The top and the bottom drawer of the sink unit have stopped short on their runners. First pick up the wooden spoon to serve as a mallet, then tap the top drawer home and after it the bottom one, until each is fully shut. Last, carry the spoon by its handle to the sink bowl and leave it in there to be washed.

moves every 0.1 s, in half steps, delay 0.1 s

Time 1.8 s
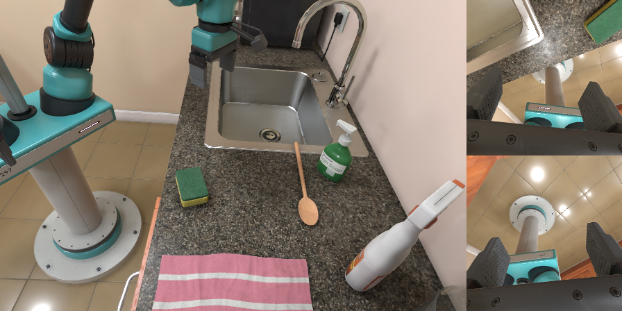C545 R408587317499600500440500420094 L498583395500600500441500419094

hold
L506502498500504500500
L514508497499508498500
L528516495499516496500
L545524489498526494500
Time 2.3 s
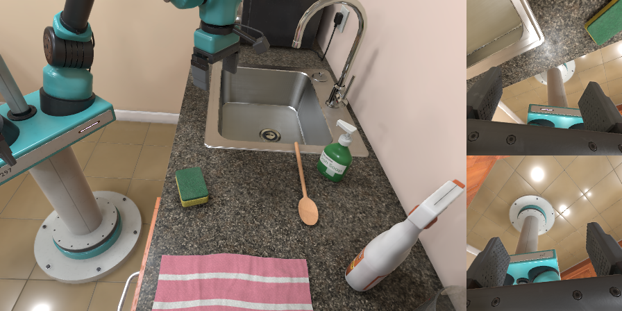C545 R408587317500600500440500420094 L500584395501600500437501422094

L564536485498536494500
L580544482499546492488
L592550478499552490500
L598554478498554488481
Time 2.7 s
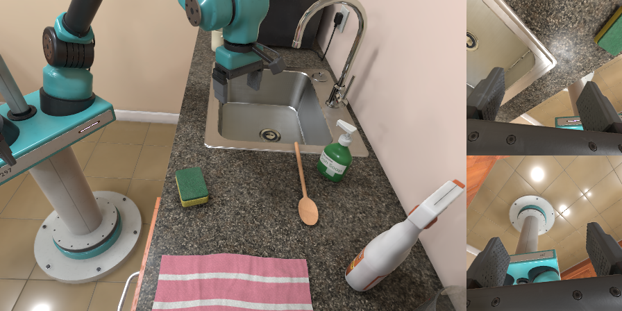C545 R408587317500600500440500420094 L515593391505600498417504444084

L598556478498556488500
L597554476499556485485
L595556477500552487500
L586560480501544489485
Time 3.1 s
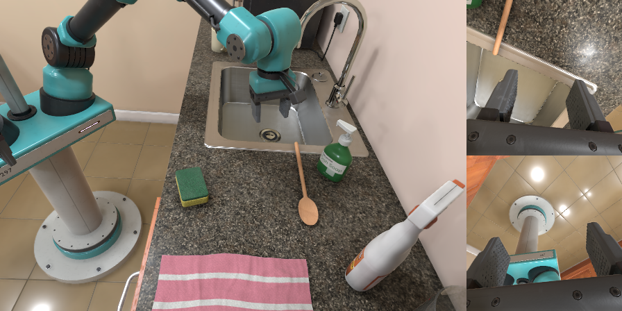C545 R408587317500600500440499420094 L536605386512599494402511483058

L576566481501534489500
L564568483499524492485
L551568483501516496500
L539570485
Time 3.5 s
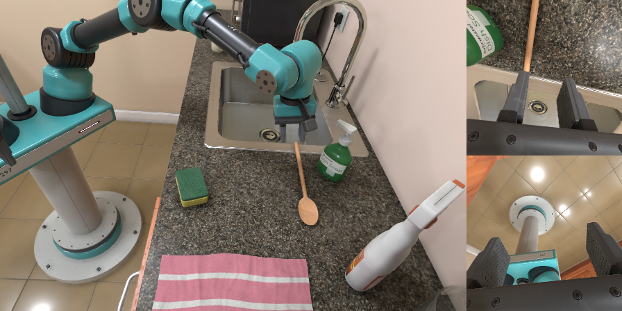C545 R408587317500600500440499420094 L551619382516598491402516507034

L530564488
L525552492499500498500
L519536494
L511524494
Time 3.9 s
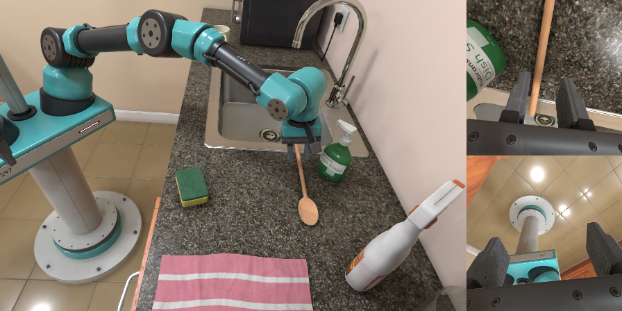C545 R408587317500600500440500420094 L558632380516598491402517508034

L505512496
hold
hold
hold
L502502499499498498500
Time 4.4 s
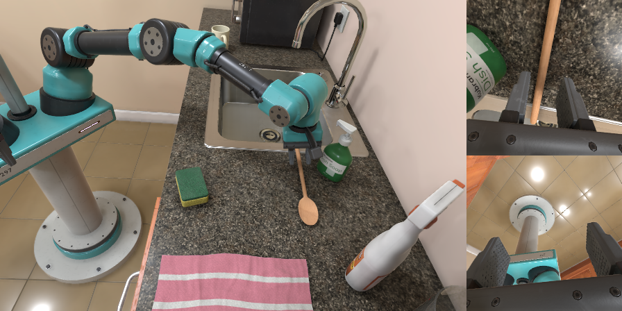C545 R408587317500600500440500420094 L559634379517598491402517508034

L506504500497498497500
L510506499496498495486
L506510500497498497500
L502510499
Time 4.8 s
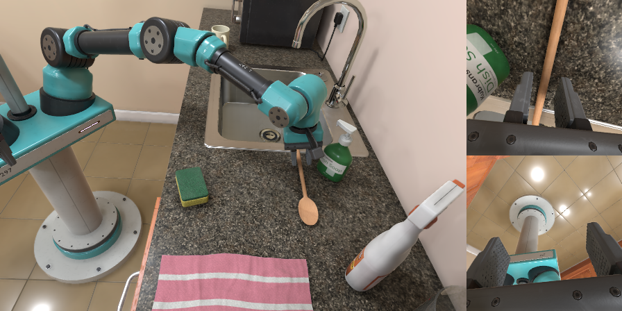C545 R408587317500600500440500420094 L560635379519597489402520507024

L500510500
L500512500
L501512502
L500512500
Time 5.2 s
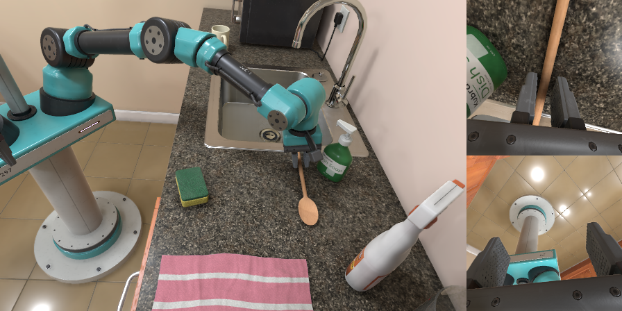C545 R408587317500600500440500420094 L560638379519597489402520506020

L500512500
L500512500
L500512500
L500512500
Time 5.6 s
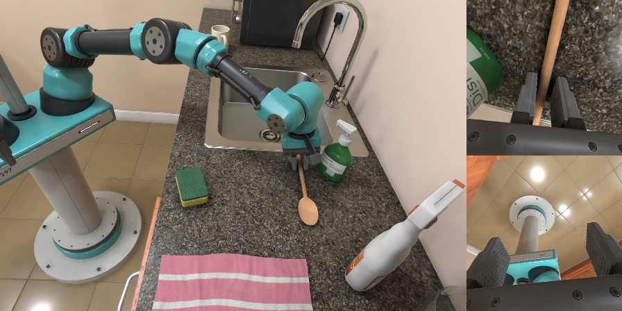C545 R408587317500600500440500420094 L560640379519597489402520506020

L500500500
hold
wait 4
L502500499500500500480
hold
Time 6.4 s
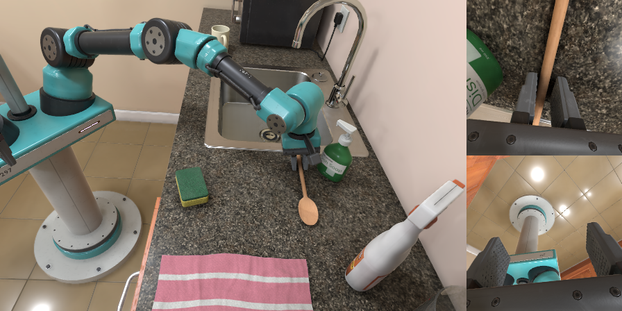C545 R408587317500600500440500420094 L560640379519597489402520506020

L500502500
hold
hold
L500500500
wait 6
L498492501
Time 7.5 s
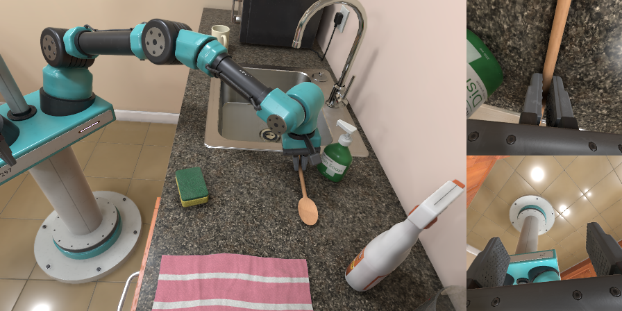C545 R408587317500600500440500420094 L560640379519597489402520506009

L496484501
L495468504
L492456503
L480444503500498500500
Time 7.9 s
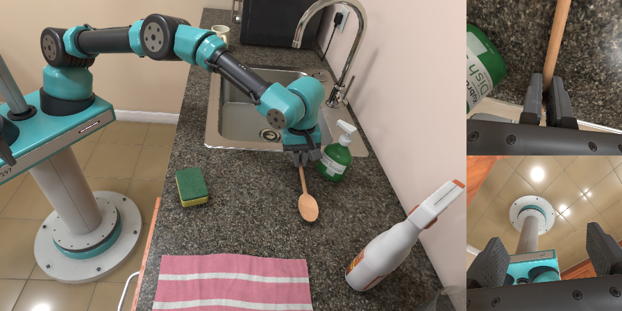C545 R408587317499600500440500420094 L559636380519597489402520506009

L466444501500496500500
L446450497499492503500
L428468492499488504500
L407482487497484503500
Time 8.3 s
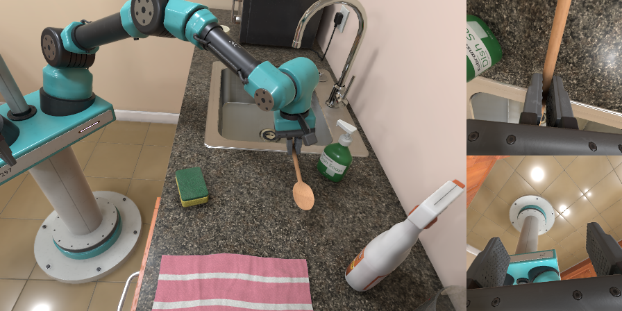C545 R408587317499600500440500420094 L550625379519598489402519502009

L391494484497482505500
L385500484497482505500
L382504481497480505500
L380504481498480507500
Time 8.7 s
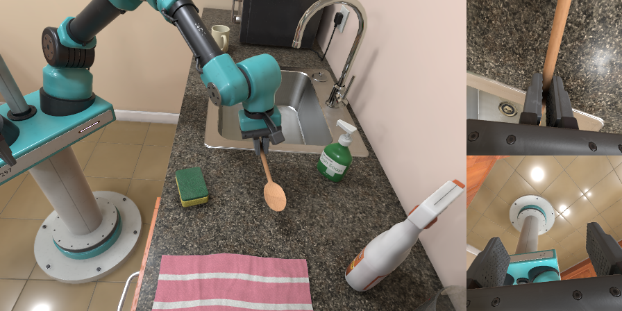C545 R408587317499600500440500420094 L527623376518598490402517488009

L380504481498482507500
L380504481497480505500
L382504481497480505500
L384502480498480507500
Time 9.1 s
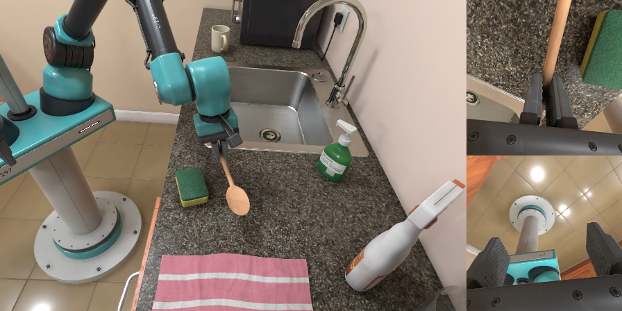C545 R408587317499600500440500420094 L500624372516598491405513473009

L384502480498480507500
L382504481497480505500
L382504482497480505500
L384502482500480506500
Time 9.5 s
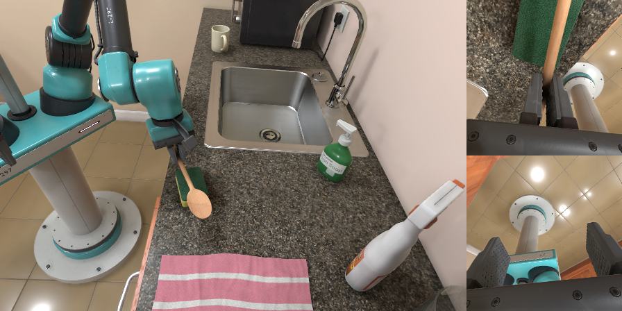C545 R408587317499600500440500420094 L474625368514599492410509458009

L384504480500482506500
L384504480497482505500
L382504481497480505500
L386508481499480504500
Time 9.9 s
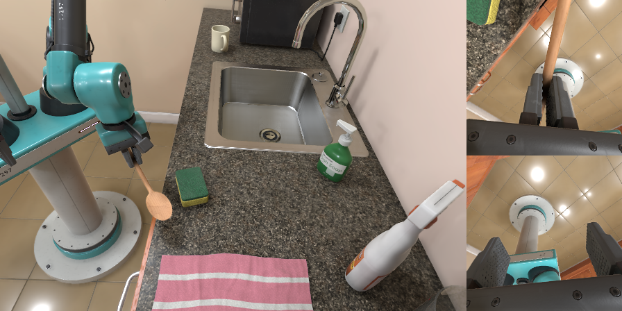C545 R408587317499600500440500420094 L448625364512599492417506445009

L394518481499480504500
L408536484498480507500
L423554486498480507500
L444576489499482504500
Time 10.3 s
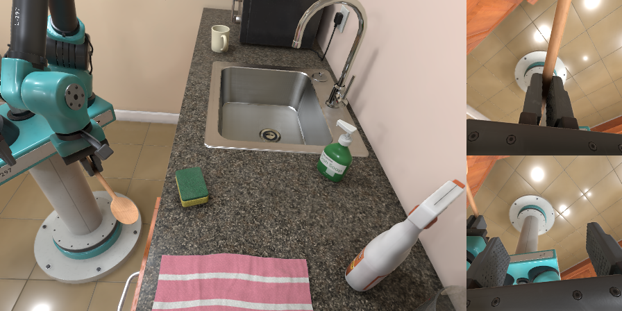C545 R408587317499600500440500420094 L427631360509599493426503433010

L458596493499482504500
L473604494499486503500
L484610495499490503500
L493614498499492503500
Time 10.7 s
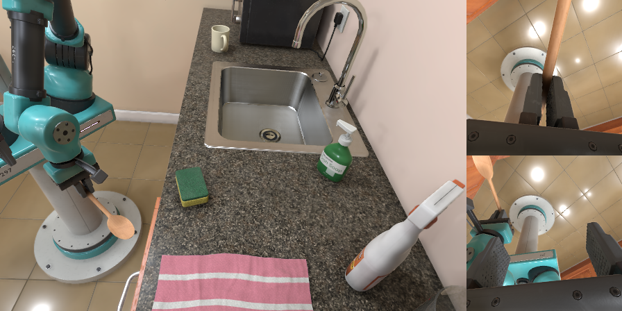C545 R408587317499600500440500420094 L418652358508600494434501425010

L500608500
L502594499
L502574499
L504550499
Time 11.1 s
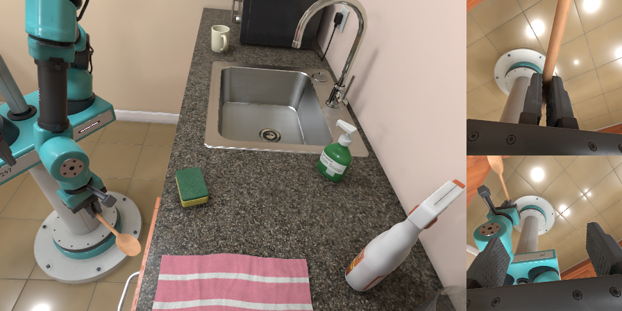C545 R408587317500600500440500420094 L417674358507600495437500423010

L504530499
L502514499
hold
hold
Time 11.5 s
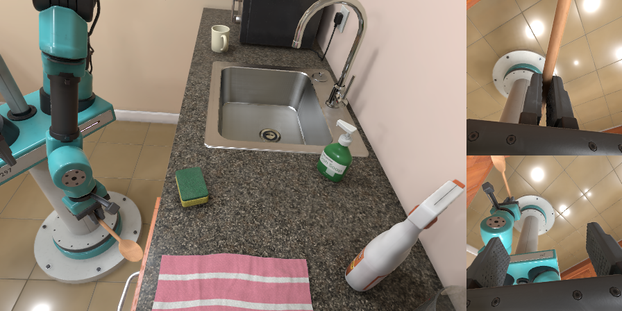C545 R408587317500600500440500420094 L418680358507600494436500423010

hold
L540498499499484498500
L565498499499472498500
L517498501500494500500
L468498500502514499500
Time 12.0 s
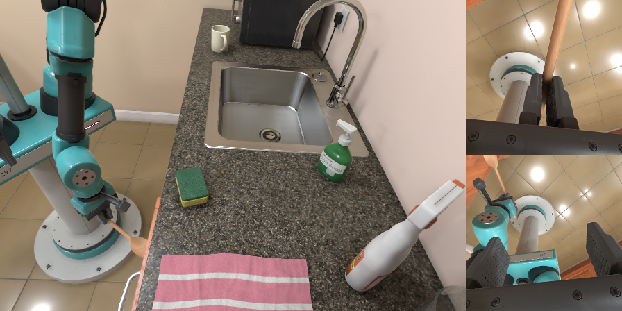C545 R408587317500600500440500420094 L424680358508600494443500418010

L500500500501518497500
L567500499500504500500
L594500498498484501500
L577500497500476500500
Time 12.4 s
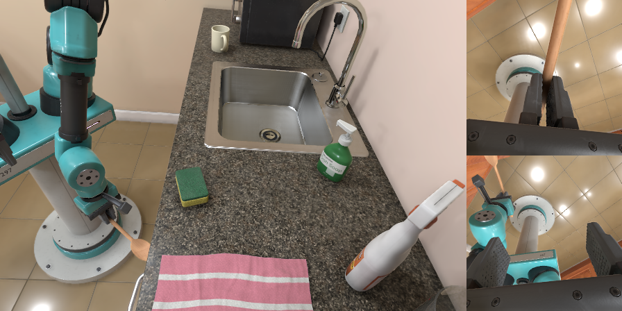C545 R408587317500600500440500420094 L428680358508600494438500422010

L521498499501488497500
R500500500 L458498501499516498500
L454498501499518498500
L484500501500508500500
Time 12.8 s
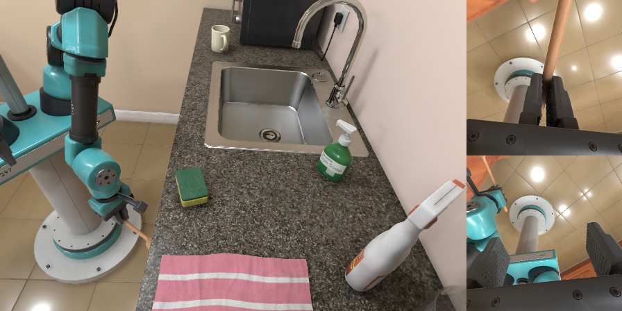C545 R408587317500600500440500420094 L433680358509599494440501420010

hold
hold
R500500500 L497512499
L493528498503500501500
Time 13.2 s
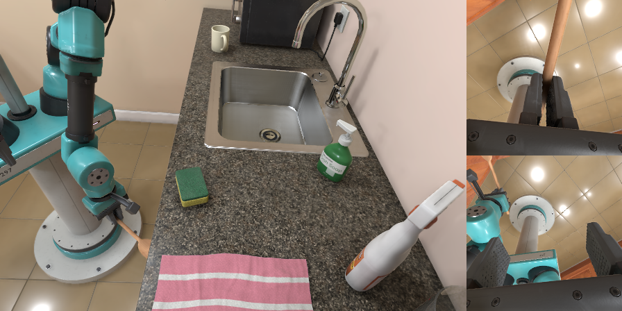C545 R408587317500600500440500420094 L430680358508599494437501422010

L489552499504500501500
L485574499506500500500
L481594500506500500500
L481604500506500500500
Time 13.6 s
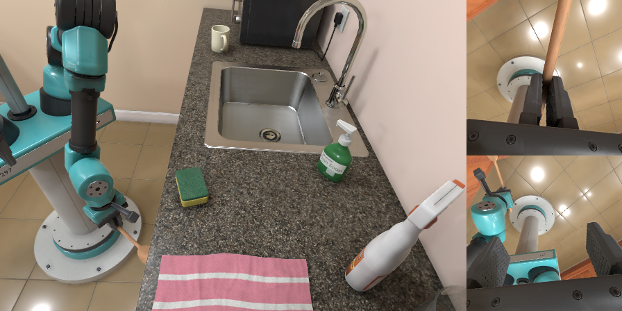C545 R408587317500600500440500420094 L428691358508600497437503422010

L481606500506500500500
L478608499508500499500
L478606499509500501500
L478608499509500501500
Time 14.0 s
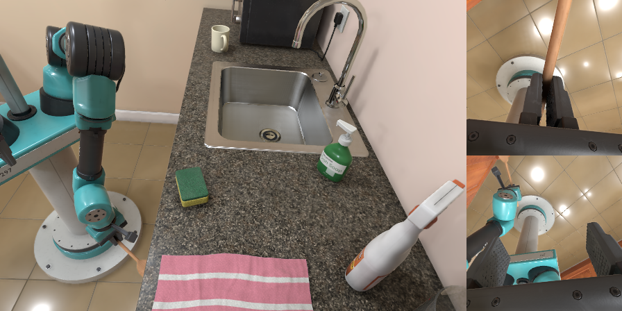C545 R408587317500600500440499420094 L424714358508600503437508423010

L478608499506500500500
L480606498506502500500
L485606499
L491606499502500499500
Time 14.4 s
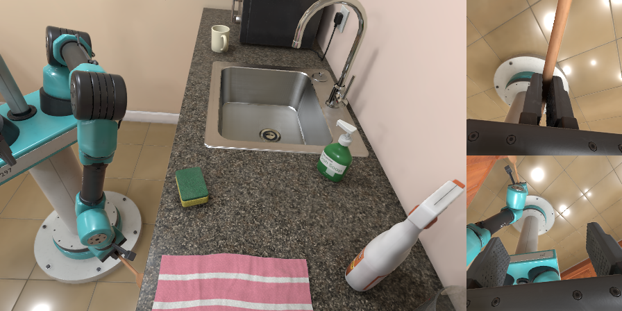C545 R408587317500600500440499420094 L419738358507599510437512424010

L496596499502500499500
L497582499
L500560500
L508536499499496498500
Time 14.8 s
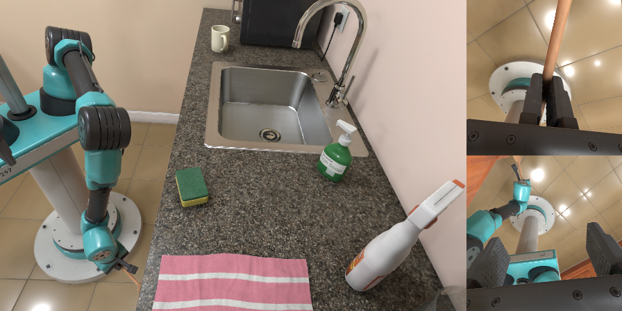C545 R408587317500600500440500420094 L417760358507599511436513424010

L539516497499484496500
L559504499499476496500
L513498500500496500500
L470498499500514500500
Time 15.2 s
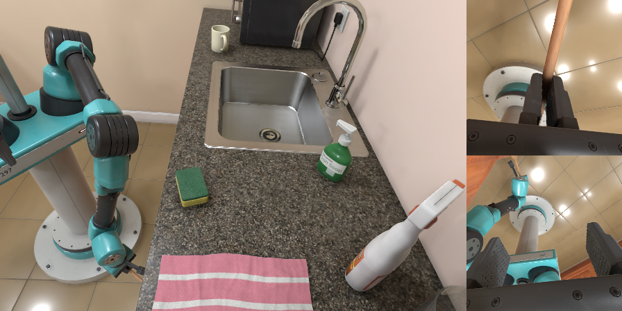C545 R408587317500600500440500420094 L424765358507599511443513419010

L502500499500516500500
L569500498501504502500
L594498498500486500500
L580498499500476494500
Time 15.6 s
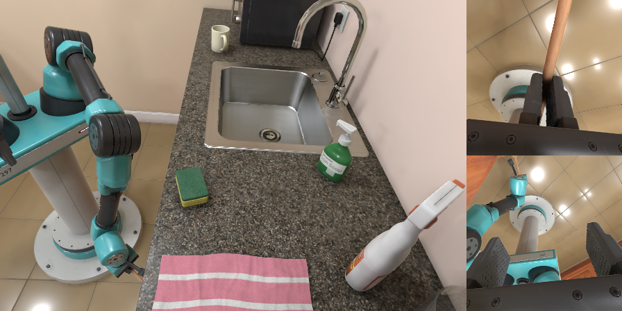C545 R408587317500600500440500420094 L428765358507599511437513423010

L525498500500484494500
L460498501500512500500
L454500501501518502500
L483500499
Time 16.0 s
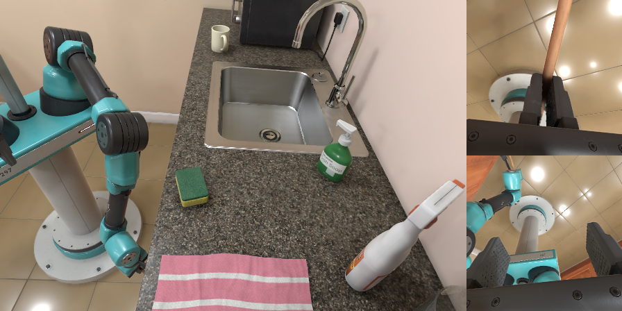C545 R408587317500600500440500420094 L432765358508599511439514422010

hold
hold
L497490503500502500500
L492478507
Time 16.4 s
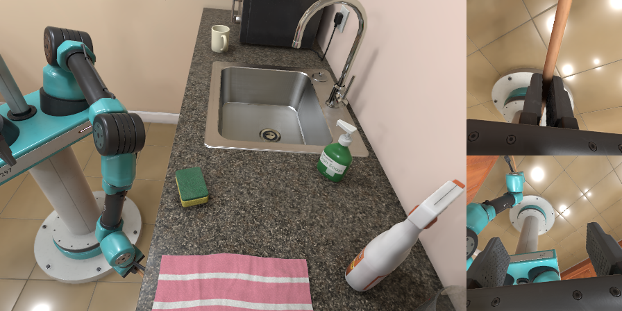C545 R408587317500600500440500420094 L430765358508599511437514423010

L487458511498502501500
L480438515
L473414522498502501500
L472396528
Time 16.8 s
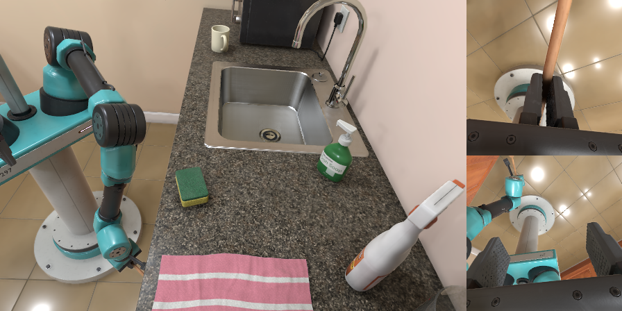C545 R408587317499600500440500420094 L427756360508599510436513424010

L475384534499502503500
L479378537499504503500
L486376540498504501500
L493374542498502501500
